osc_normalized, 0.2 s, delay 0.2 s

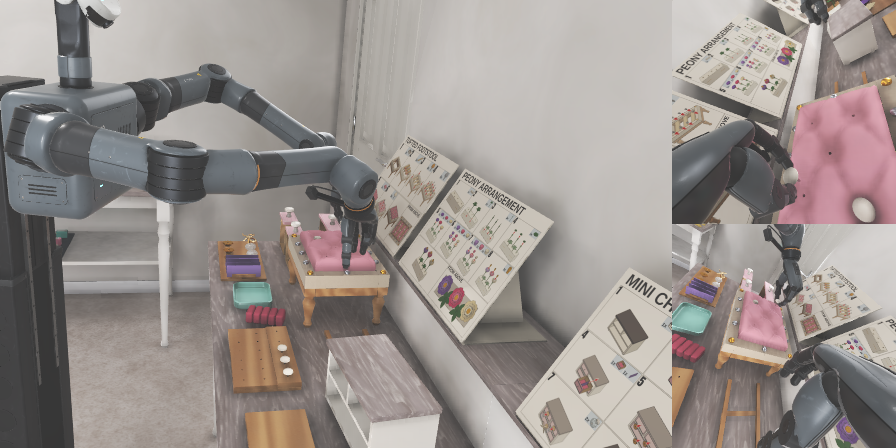R 652 12 276, -1 0 -100, 23 97 0, 76, tips 17 1 124, 28 93 125, 6 93 125, -13 40 66. L 614 391 229, 5 8 -100, -83 56 0, 6, tips 16 -32 123, 25 -64 125, 6 -45 63, -14 -43 57. Base. Camera 677 -1238 759, -5 95 -32, 99 8 8

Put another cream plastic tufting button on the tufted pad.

[0.000, 0.000, 0.000, 0.000, 0.000, 0.000, -0.59, 0.000, 0.000, 0.000, 0.000, 0.000, 0.000, 0.000, 0.000, 0.000, 0.000, 0.000, 0.000, -0.002, 0.008, -0.013, -0.005, 0.002, 0.005, 1.00, 0.000, 0.000, 0.000, 0.000, 0.000, 0.000, 0.000, 0.000, 0.000, 0.000, 0.000, 0.000, 0.000, 0.000, 0.000]
